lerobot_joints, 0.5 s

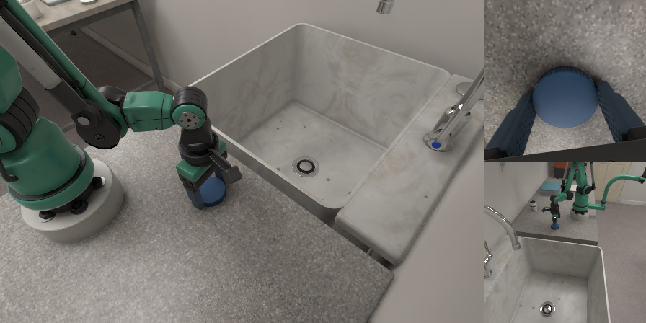R joints 42 23 165 0 90 -142, 171 -153 885, 0 0 -100, -98 -18 0, 54. Camera 35 -388 1274, 43 47 -77, 70 -72 -4
{"j1.pos": 41.8, "j2.pos": 23.3, "j3.pos": 165.5, "j4.pos": 0.0, "j5.pos": 90.2, "j6.pos": -141.9, "grip.pos": 71}

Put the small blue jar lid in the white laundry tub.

{"j1.pos": 40.3, "j2.pos": 13.0, "j3.pos": 155.8, "j4.pos": -1.4, "j5.pos": 88.4, "j6.pos": -140.3, "grip.pos": 67}
